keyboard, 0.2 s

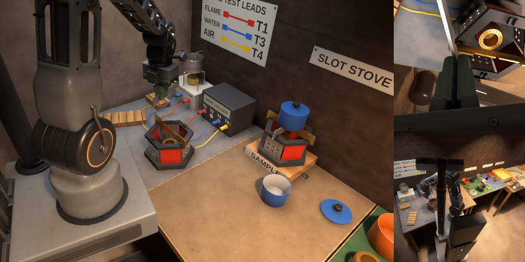R -94 426 734, -1 100 0, 89 1 -46, 2. Base. Camera 1485, 3 62 79, 100 -4 0

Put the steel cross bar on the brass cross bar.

> d3 r2 s49 e13 x2
